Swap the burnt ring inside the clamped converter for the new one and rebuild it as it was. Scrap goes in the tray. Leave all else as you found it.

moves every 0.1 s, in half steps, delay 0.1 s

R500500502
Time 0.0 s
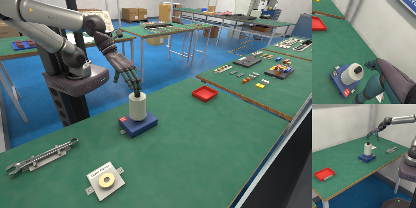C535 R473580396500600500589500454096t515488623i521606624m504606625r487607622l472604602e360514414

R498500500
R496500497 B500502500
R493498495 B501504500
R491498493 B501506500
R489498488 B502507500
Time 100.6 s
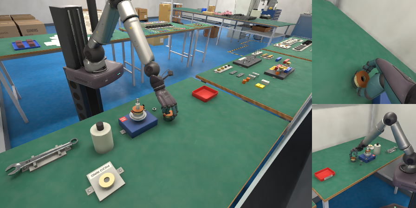C535 R521628408502600501565499424044t515516625i524575626m506574625r489543556l478542551e459508466

Rt500495500i500507500m500506500l500499500
Rt500491500i500510500m500510500r500500503l500500503
Rt500495500r500498506l501499503
Ri500504500r501496505l501498506
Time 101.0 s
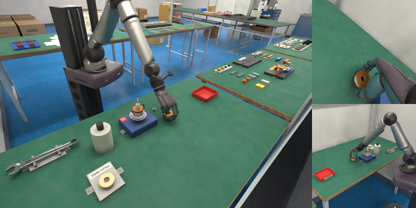C535 R521628408502600501565499424060t514509625i524584626m506582625r489543558l477541552e459508466

R498494500r500498505l501499503
R496478499r500501503
R496456499r500501503l500500502
R492432499r500500502
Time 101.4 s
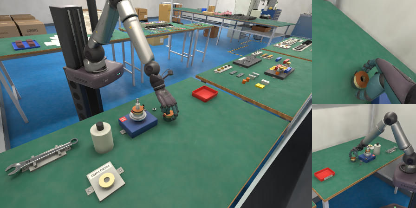C535 R521626407502600500565499424063t514508625i524586626m506585625r490541563l478540556e459508466

R482420496
R461418487r500499501l501500502
R438426479500500502500
R415438470r500500501
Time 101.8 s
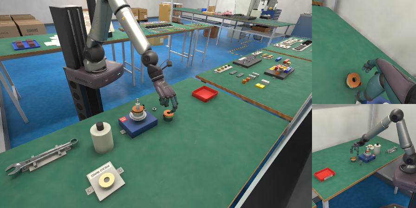C535 R517613406502600500565499424063t514508625i524586626m506585625r490540565l479539559e448502467

R400448466
R388454462500500502500
R388458462
R398468466500500502500
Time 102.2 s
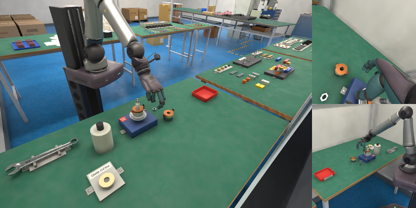C535 R500604400501600500565499424063t514508625i524586626m506585625r490540566l479539560e432496466

R411482469
R433506476
R452528483502500502500
R473542490
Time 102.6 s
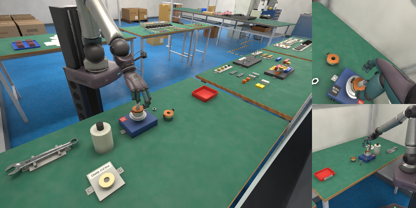C535 R487601396501600500565499424063t514508625i524586626m506585625r490540566l479539560e420494466

R486546496
R494536499
R496524499
R498512500
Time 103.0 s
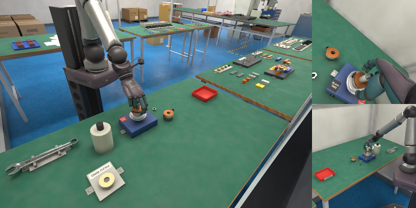C535 R484609395500600501565501424063t514508625i524586626m506585625r490540566l479539560e421496461

hold
hold
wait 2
Rt501506500i500495500m500493500
Rt501511500i500490500m500489500
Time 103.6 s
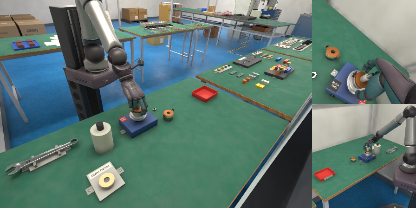C535 R484610394500600501565501424063t514508625i524586626m506585625r490540566l479539560e422496460

Ri500490500m500495500
Rt500503500i500495500m500495500
Ri499499499m500499499
Rt500506499i499496499m500496499r500500498l500500499
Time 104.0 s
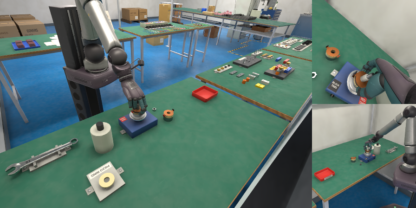C535 R484610394500600501565501424046t515516625i524577626m506577625r490540566l479539560e422496460

Rt501513498i499494499m500494499r500500497l500500497
Rt501515497i499493499m500494499
R498496502t501516497i499491499m500492498r500500497l501500497
R498482502i499490498m500491498r500500497l501501498
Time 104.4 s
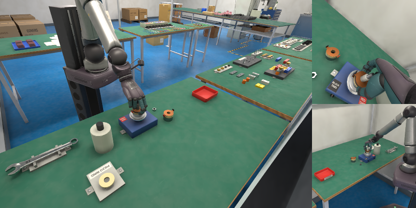C535 R484610394500600501565501424043t515518624i523576625m506575625r490540563l479539557e422496460

R498468502l501501498
R498452500r500500497l500500498
R500442500
R500436500t500516497i500491499r500501497l500500498
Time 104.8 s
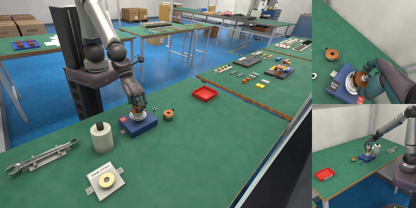C535 R484605394500600501565501424042t515517624i524575625m506574625r490540560l479540554e420495462

R500434502
R501434504
R507438509t501515498i499492499m500493499r500501498l500501498
R524454519t501514498i499493499
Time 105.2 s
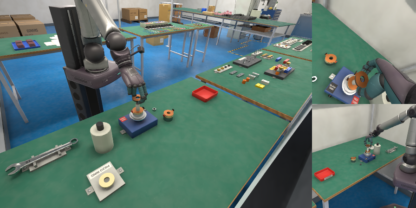C535 R484594395500600501565501424042t515517624i525575625m506574625r490541558l479540553e417493469

R542476534500502500500t501513498m500494498r500501499
R566498550t501511498i499494499m500495498r499501499
R586514564t501509499i499495499m500496499r499502499l500501500
R601524575t501508499i499496499
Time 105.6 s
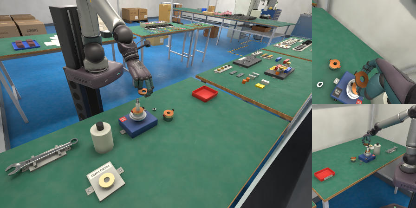C535 R490590399500600501565501424043t515517624i524575625m506574625r490542556l478541551e418493473

R606528581500502500500t501511498i499495499m500495499
R607528584t501513498i499494499m500494498
R607528584t501515498i499492499m500493498
R608528582500502498500t501516497
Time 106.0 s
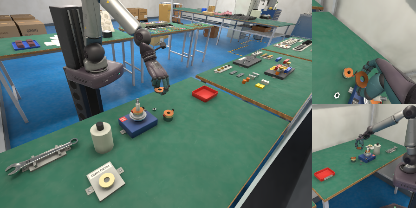C535 R510595414499600501564501423043t515517624i524575625m506574625r490543556l478542551e426494472

R608528582t501517497m500493498
R608528582500502498500t501516497
R607526584t501514498
R607526584498504498500e583536510
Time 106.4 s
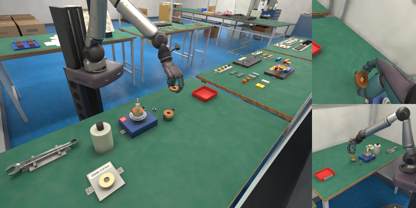C535 R529601428500600501563501423042t515517624i524575625m506574625r490543556l478542551e440497472

R608528582t500513498m500494498e585540510
R608528582i499493499
R608528582500502500500t500513498m500494499
R608528582
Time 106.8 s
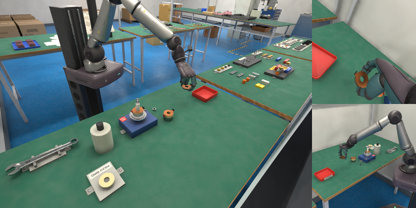C535 R548606442500600500562500422043t515517624i524575625m506574625r490543556l478542551e454503474

R606528581
R606526581500502498500
R604526579t501512498i500494499
R597528574m500494498
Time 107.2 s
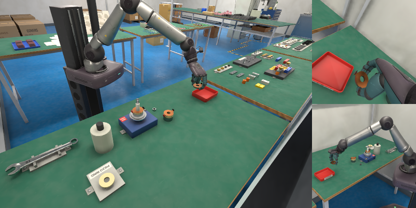C535 R567611456500600500561500421043t515517624i524575625m506574625r490543556l478542551e469513478

R584530564t501511498
R558538546500502500500m500495498
R537544527t500512498
R514540512t501515498i499493499m500494498
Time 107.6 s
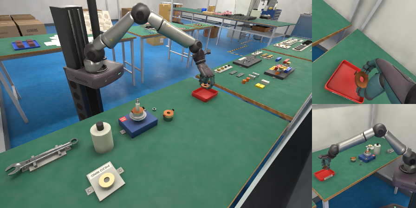C535 R581617466500600500561500420043t515517624i524575625m506574625r490543556l478542551e481525483

R505528505t501516498i499492499m500493499
Rt501517497m500492498
hold
Rt501514498i499492499m500493498
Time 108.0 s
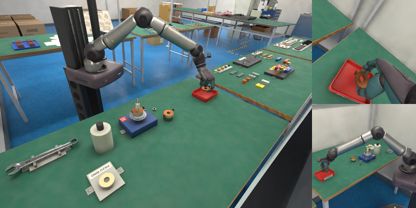C535 R583622467500600500560500420042t515517624i524575626m506574625r490543556l478542551e484530484

Rt501512498i499493499m500494498
Rt501511499i499494499
Rt500510499m500495499
Rt500509499i499495499
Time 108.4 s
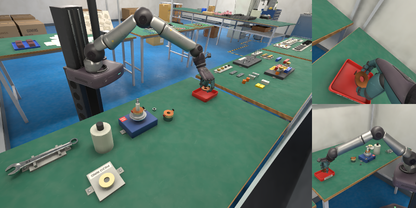C535 R583622467500600500560500420043t516517624i524575626m506574625r490543556l478542551e484530484

Rt500510498
Rt501511498
R496496497
Rt501514498i499493499m500494498
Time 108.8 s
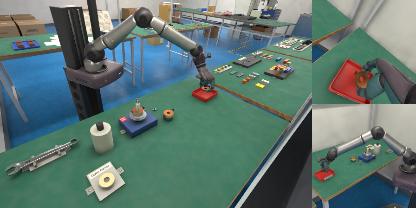C535 R583622467500600500560500420043t515517624i524575625m506574625r490543556l478542551e484530484

Rt501516498i499492499m500493498
hold
R498498500
Rt500513498i500493499
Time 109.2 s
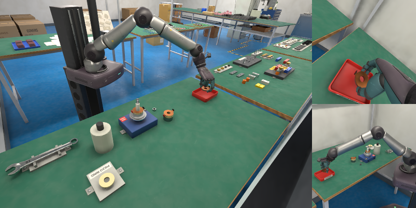C535 R583622467500600500560500420042t516517624i524575626m506574625r490543556l478542551e484530484

R496510499t500511498i500494499m500494498
R492528497t500510499m500495499
R491540495t500509499i499495499m500496499
R491540495t500509499i499496499
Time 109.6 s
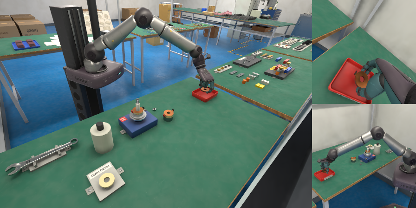C535 R582624467500600500560500420043t515516625i525575625m506574625r490543556l478542551e485530484

R492532497e509516493
R496522497t501512499i499495500m500495499e507514493
R496514497t501514498i499494500
Rt501515497i499493499m500494498
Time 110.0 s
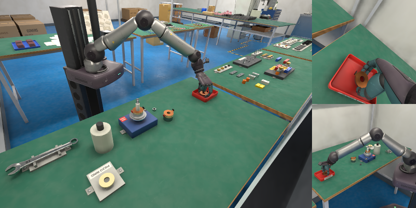C535 R582630466500600500560500420043t515517625i524575626m506574625r490543556l478542551e486533484

Rt500512498i499493499
Rt500508499i500495499m500495499
Rt500507499i500496499m500496499
Rr500500501
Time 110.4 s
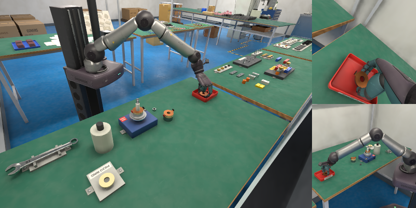C535 R581631466500600500560500420043t515517624i524575626m506574625r490543556l478542551e486533484

Rt500507499m500497499
Rt500503500i500499500m500499500r500499500
Rt500499500i500501500m500501500r500500499
Rt500497500i500503500m500503500
Rt500496500i500505500m500505500
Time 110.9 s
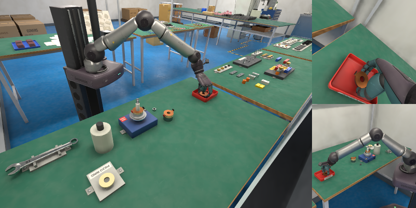C535 R581631466500600500560500420045t515515625i525576625m506575625r490543556l478542551e486533484

Rt500494500i500508500m500508500r500500503l501498502
R498498500t500496500i499506500r500499504l500499503
Rt500498500i499503500r500498507l501498506
R498498500m500503500r500499504l500499503
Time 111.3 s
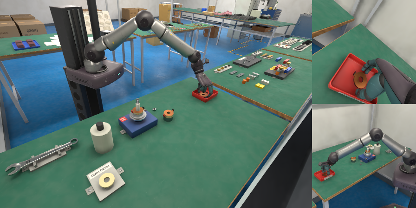C535 R582631466500600500560500420056t515511625i524583625m506581625r490543558l478541553e486533484

R498486500m500503500r500500503
R498470500m500504500r500500502l500500502
R498452500r500500502
R498442500m500501500r500500502
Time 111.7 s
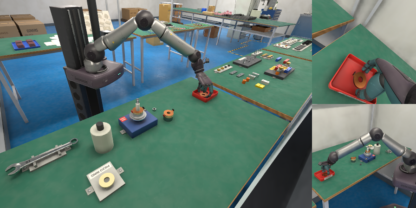C535 R582629466500600500560500420058t515510625i524584625m506584625r490542563l478540556e486532484

R498448500m500499500l501500502
R496460497r500499501
Rr500499501
Rl500499501
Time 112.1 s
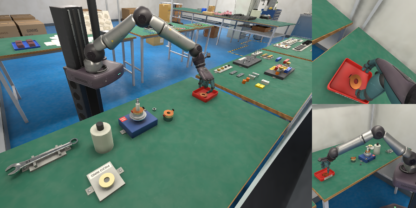C535 R582621467500600500560500420059t515510625i524584625m506584625r490541565l478540559e483528483

R498496500
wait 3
Rm500499500
Rt500496501i499505501m499491498
Rt500489501i496513501m499474485
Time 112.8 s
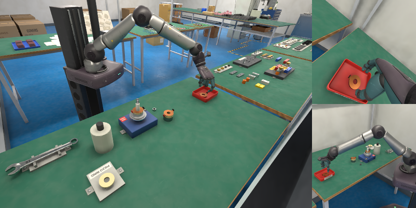C535 R582620466500600500560500420059t515510625i524584625m506584625r490540566l478539560e483528483

Rt500482499i494518499m499466467
Rt500483497i493516497m501471455
Rm501485469
Rt500494499
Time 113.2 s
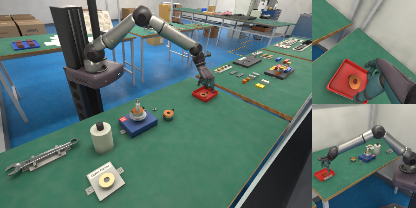C535 R582620466500600500560500420067t515493624i518602625m505548592r490540566l478539560e483528483

Rm500499494
hold
hold
R500486500500486500500t500512502i500488502
